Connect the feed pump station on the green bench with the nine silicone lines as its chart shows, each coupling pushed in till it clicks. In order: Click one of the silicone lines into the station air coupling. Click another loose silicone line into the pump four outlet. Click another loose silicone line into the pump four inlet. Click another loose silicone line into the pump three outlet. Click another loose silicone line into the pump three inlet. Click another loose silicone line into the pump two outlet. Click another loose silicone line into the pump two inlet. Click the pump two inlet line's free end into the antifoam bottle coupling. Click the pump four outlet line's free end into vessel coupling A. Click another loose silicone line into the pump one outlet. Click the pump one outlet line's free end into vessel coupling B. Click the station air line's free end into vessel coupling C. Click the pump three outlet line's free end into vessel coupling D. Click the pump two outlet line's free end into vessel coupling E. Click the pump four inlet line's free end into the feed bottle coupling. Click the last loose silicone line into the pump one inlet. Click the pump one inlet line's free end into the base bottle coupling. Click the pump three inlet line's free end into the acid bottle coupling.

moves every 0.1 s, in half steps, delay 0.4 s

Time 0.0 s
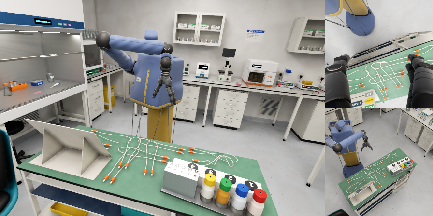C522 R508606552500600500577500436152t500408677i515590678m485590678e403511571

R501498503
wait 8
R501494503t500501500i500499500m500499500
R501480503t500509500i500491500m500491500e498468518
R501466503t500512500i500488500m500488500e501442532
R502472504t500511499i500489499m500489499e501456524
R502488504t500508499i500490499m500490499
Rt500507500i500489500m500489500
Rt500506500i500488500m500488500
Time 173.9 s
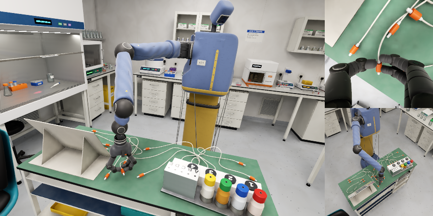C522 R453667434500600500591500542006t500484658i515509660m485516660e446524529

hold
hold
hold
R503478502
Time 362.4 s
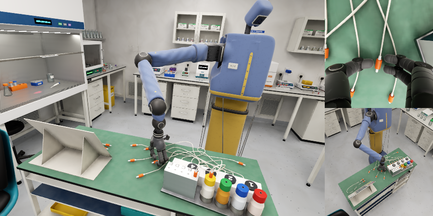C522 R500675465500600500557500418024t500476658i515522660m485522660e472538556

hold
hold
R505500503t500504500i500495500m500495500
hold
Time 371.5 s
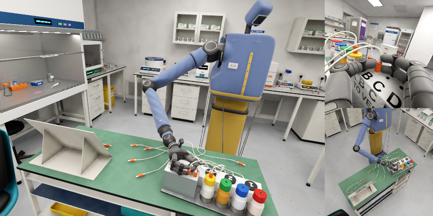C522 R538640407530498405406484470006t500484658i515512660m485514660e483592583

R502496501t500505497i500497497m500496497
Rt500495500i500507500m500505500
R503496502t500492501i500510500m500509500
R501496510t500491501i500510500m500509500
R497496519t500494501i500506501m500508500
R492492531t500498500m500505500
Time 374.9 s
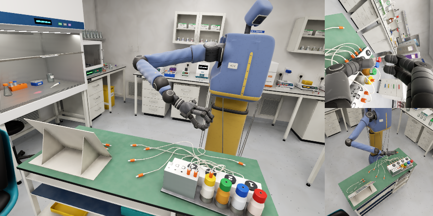C522 R567602448579542455513417446024t500476658i515522660m485523660e463548593

R578554531479452539500e525476402
R577556524479450539500
R577556517479450539500
R578556512481450537500
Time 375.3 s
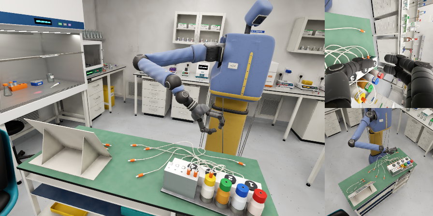C522 R584613458576559475553420472024t500476658i515522660m485523660e466544578

R576556508481450537500e564476372
R574556507482450536500e574460367
R573554505483450537500e583460368
R571554505484452535500e590470375
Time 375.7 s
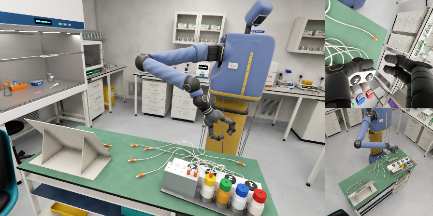C522 R597624463566574488575434504024t500476658i515522660m485523660e473540555

R567552503485454533500
R564550504487456535500
R563548503488456533500
R561548501489458531500
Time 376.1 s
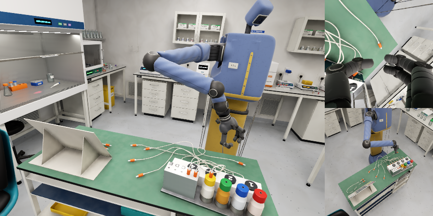C522 R614639464544590500580461546024t500476658i515522660m485523660e488534527

R559546500491460532500
R557542501492460531500
R547534502494468524500
R529522502496480517500
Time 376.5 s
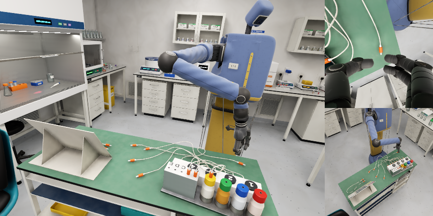C522 R625649464524597502568481571024t500476658i515522660m485523660e511530503

R515510503496490509500
hold
R502498504500500500500
hold
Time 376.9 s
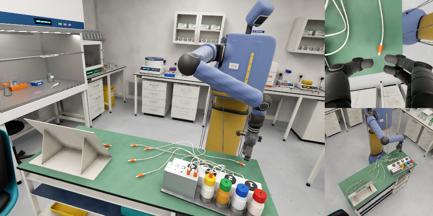C522 R636659464502600501545498589024t500476658i515522660m485523660e537529486

R502502501
R492522509500502500500
R478544519e481524511
R470552524500502500500e473532516
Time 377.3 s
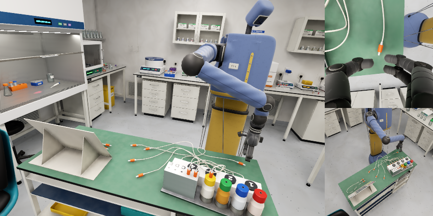C522 R637660464500600500543500590024t500476658i515522660m485523660e542529483

R473550520e472538518
R483546515500502500500e485536512
R495534504
R504522500
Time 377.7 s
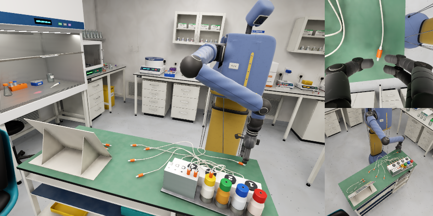C522 R634665466500600500544500590024t500476658i515522660m485523660e540532484

R504514500
R502508501
R502504501
hold
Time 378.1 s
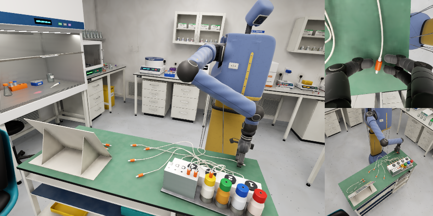C522 R630676469500600500545500589024t500476658i515522660m485523660e537538487

Ri500501500
hold
hold
Rt500504501i500496501m500495501
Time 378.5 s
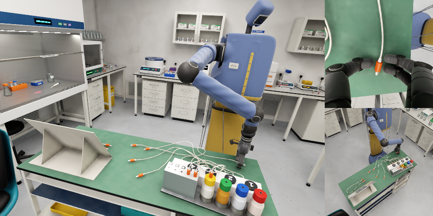C522 R630677469500600500545500589024t500476658i515522660m485523660e538540487

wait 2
Rt500503500i500495500m500495500
Rt500503500i500495500m500495500
Rt500503500i500495500m500495500
Rt500498500i500495500m500500501
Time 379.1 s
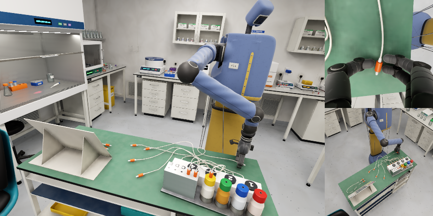C522 R630677469500600500545500589017t500480658i515519660m485519660e538540487

Rt500502499i500498499m500498499
Rt500508496i500493497m500493497
Rt500515492i500490494m500488494
Rt500515492i500488494m500487494
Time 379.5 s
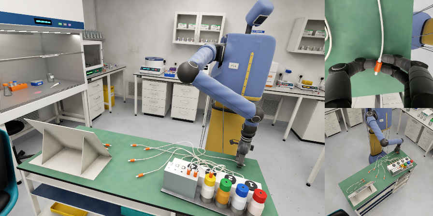C522 R630677469500600500545500589010t500482658i515515660m485515660e538540487

Rt500515492
Ri500488494m500487494
hold
hold
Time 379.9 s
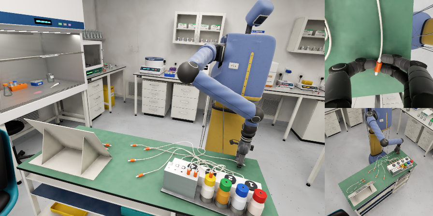C522 R630677469500600500545500589008t500483657i515513659m485514659e538540487

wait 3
R502496501
R502488501
R502478501
R502468501
R502462501
R503460502
R503470502
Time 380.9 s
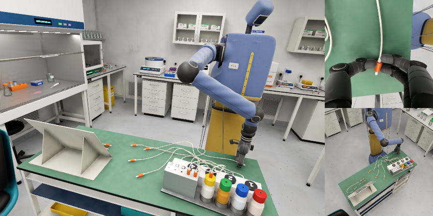C522 R630676469500600500545500589007t500484658i515513659m485514660e537540487

R503484499
hold
hold
hold
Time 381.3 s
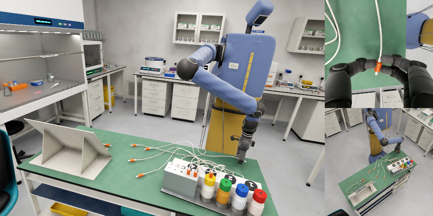C522 R630669469500600500545500589007t500484658i515513659m485514660e536535487

hold
hold
R502500501
hold
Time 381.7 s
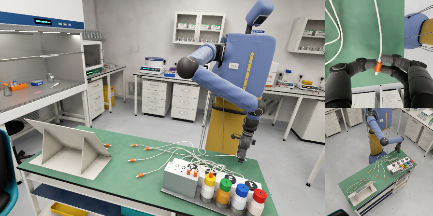C522 R630667469500600500545500589007t500484658i515513659m485514660e536534487

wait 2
R501482503501502498500
R496462502500508496500e474476511
R477448502500524488500
R460444503501542479500e395484563
R444448502504550476500e380482579
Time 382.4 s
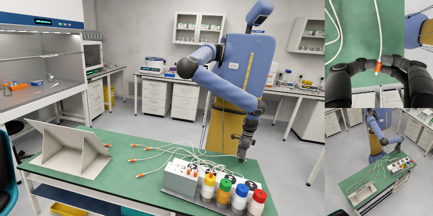C522 R630668469500600500545500589007t500484658i515513659m485514660e536534487

R440450501505552474500e376486591
R438452503505552474500e379500603
R436454504506552473500e379510617
R434454503507554471500
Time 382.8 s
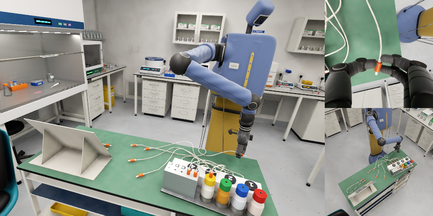C522 R626658469508600500560495580007t500484658i515513659m485514660e523529494

R432456501509554472500
R431456500509554472500
R429454499510554470500
R428454501511554469500e423514641
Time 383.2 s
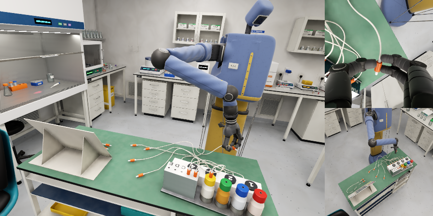C522 R614649469524597496581482555007t500484658i515513659m485514660e498528515

R426454500511554469500e435508637
R425454499510554466500
R426456500510552466500
R423456498511550464500
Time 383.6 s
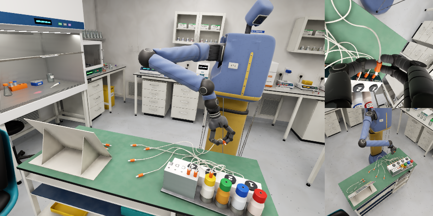C522 R597638469543590487590459512007t500484658i515513659m485514660e478531543

R422454495512552463500
R423456490512550463500e478502619
R422458485512550463500
R420458477511550462500
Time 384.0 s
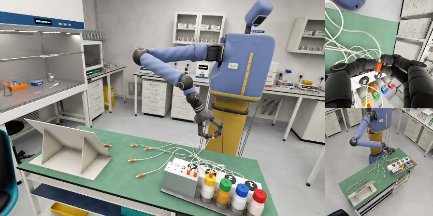C522 R581629469555579474575439474007t500484658i515513659m485514660e466533571

R421460471510548459500
R422464462508546458500
R425468454508546458500
R427472443508546455500
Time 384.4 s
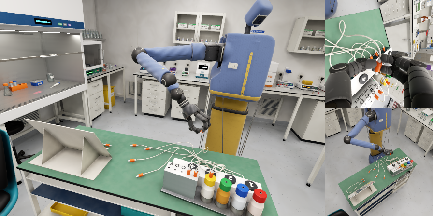C522 R563619466562566458541427445007t500484658i515513659m485514660e461534596

R431476437507544452500e502520518
R434482429505542451500t500515492i500488494m500486493e503526502
R439492422503542452500e505540492
R451516418501540451500e510560473
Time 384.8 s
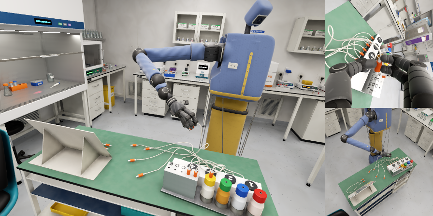C522 R548612459562553443502426433007t500484658i515513659m485514660e460537610

R468538417499540450500e516576458
R490564420496538447500e525598447
R510584426493538445500e536622440
R525588428492534447500
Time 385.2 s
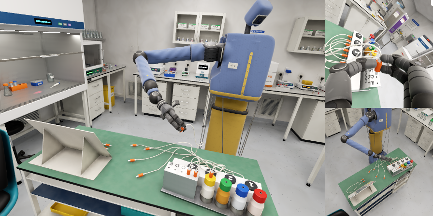C522 R530607442555534424450440437007t500484658i515513659m485514660e461542611

R535582425491530451500
R529558433492520468500
R525540450
R516518472498506496500
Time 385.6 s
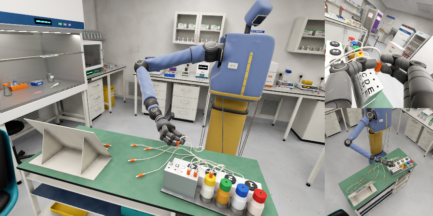C522 R525618425542514410417465456006t500484658i515513660m485514660e466560600

hold
hold
hold
hold
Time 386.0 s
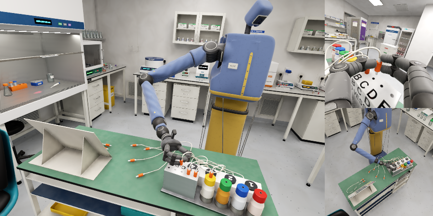C522 R529631412532501405406485468006t500484658i515513660m485514660e476581587

hold
R506498499
hold
R504496500
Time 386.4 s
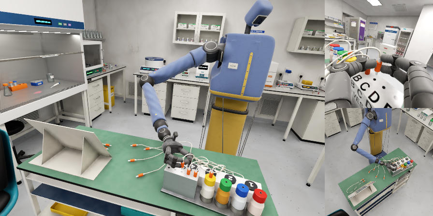C522 R530633410530500405406486470007t500484658i515513660m485514660e477583586

hold
hold
hold
R502504504504500500500
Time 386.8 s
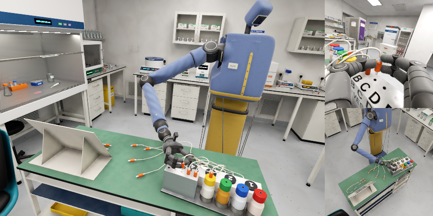C522 R530633409530500405406486470007t500484658i515513660m485514660e477583586

R501510506506500499500
R501512506503500499500e499496497
R503512502
R503510499
R502510501
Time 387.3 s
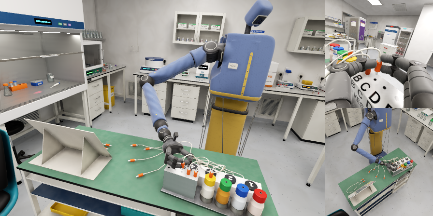C522 R530634410530501405406486470007t500484658i515513660m485514660e477583586

R502506501
R503506502
hold
hold
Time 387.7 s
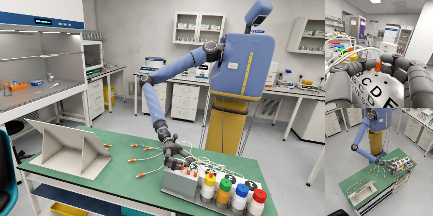C522 R530637410530502405406487470007t500484658i515513660m485514660e477583585

hold
R504506500500500504500
R506510502499500509500
R506512502
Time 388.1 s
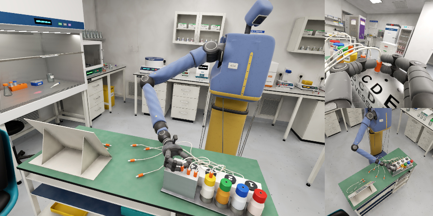C522 R530638410530502405406487470007t500484658i515513660m485513660e477584585

R503514502
R503516502
R503518502
hold
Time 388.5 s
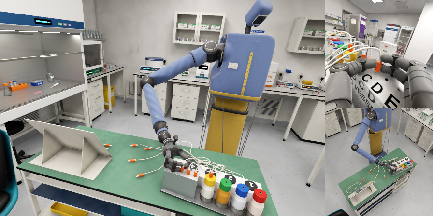C522 R530639410530503405406484470007t500484658i515513660m485513660e478584585

hold
R503506502
R503502502
hold
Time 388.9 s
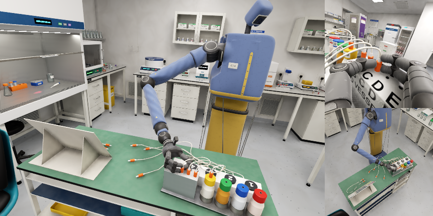C522 R531640410530503405406483470007t500484658i515513660m485514660e478585585

R503500502
hold
hold
R503498502
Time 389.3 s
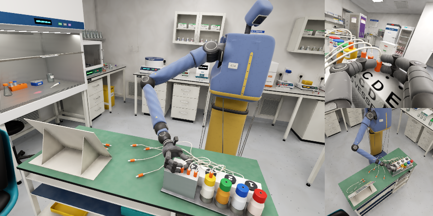C522 R530640410530503405406483470007t500484658i515513660m485513660e478585585

R503496502
hold
Rt500512493i500489495m500488494
Rt500511494i500490495m500489494
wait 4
R503496502
hold
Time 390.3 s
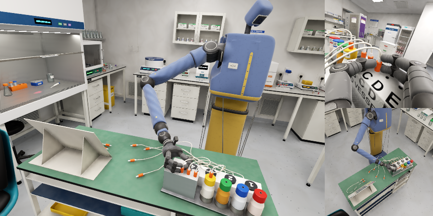C522 R530640410530503405406483470007t500484658i515513660m485514661e478585585

hold
Rt500510495i500492496m500491495
R503498502t500503497i500499498m500498497
Rt500495501i500507500m500506499
R502498504t500492501i500509500m500508499
R501496510t500492501i500509500m500509500
R497492519t500495500m500507500
R492488531i500502500m500503500
R491486540t500500499m500500501e486482529
R488484547t500501500m500499500e483478534
R487480549t500501500e484478540
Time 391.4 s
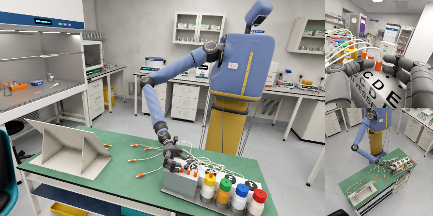C522 R530640411530503405406483470018t500478659i515519660m485519660e478585586

R488482547e487482539
R490484541e488482533
R496492524e495494518
R500496507e500500504
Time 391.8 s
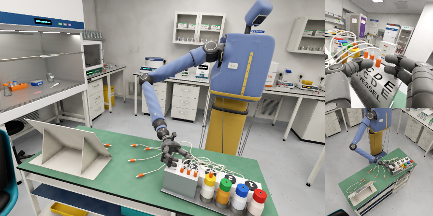C522 R528639418530503405406483470025t500475658i515523660m485524660e475581593

R503498499
hold
R502494504
R495486511499498502500
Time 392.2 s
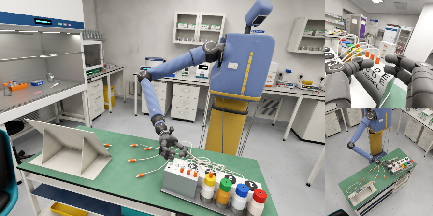C522 R525635427530503405406483470024t500476658i515523660m485523660e472577600

R486478522501498506500
R474470533507492522500
R464466541515486539500
R451470547522480547500
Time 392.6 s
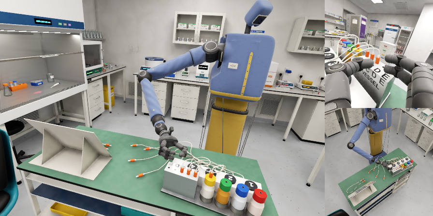C522 R525636427530503405406483470024t500476658i515523660m485523660e472577600

R443476547526478552500
R440484545526476552500e477408528
R437492542526474552500e483420515
R434500539526472552500e487432501
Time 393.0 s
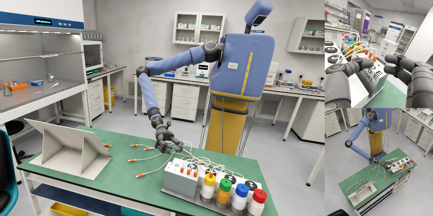C522 R519631434534513407411471464024t500476658i515523660m485523660e467566607

R434510536527470551500
R433524530528470549500
R433534523529468547500
R436540518529468547500
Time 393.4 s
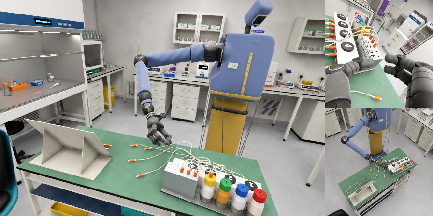C522 R508629442538538416431451447024t500476658i515523660m485523660e462546614

R437544516532468547500e501470417
R436546518533468545500
R434544517534466543500
R434548521538466541500
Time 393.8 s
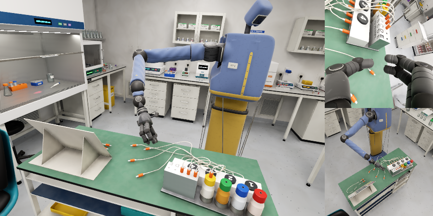C522 R491635451535568436468444424024t500476658i515523660m485523660e461538610

R432548520539466539500
R433546519541468536500e529478366
R437544516540470531500
R454530513532478523500
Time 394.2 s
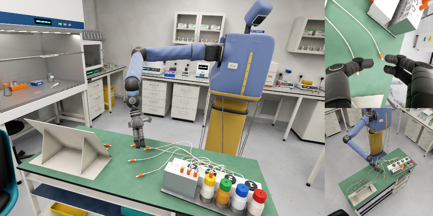C522 R477646456523589460505458410024t500476658i515523660m485523660e461532594

R472520510522486517500
R487506506
R498500503504498505500
R502496501
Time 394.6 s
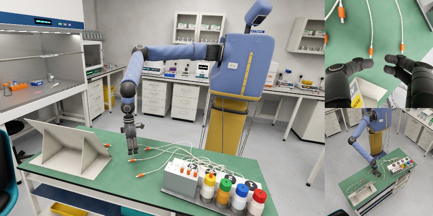C522 R461656461507599489534487407024t500476658i515523660m485523660e466528570

hold
hold
hold
hold
